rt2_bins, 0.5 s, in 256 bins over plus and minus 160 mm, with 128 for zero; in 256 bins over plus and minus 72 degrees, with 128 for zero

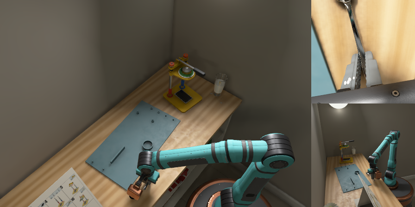R 333 403 14, 0 0 -100, -85 -53 0, 10. Base. Camera -181 640 1347, 56 -31 -77, -49 -87 0

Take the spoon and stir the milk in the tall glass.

0 128 127 145 128 128 128 254 128 128 128
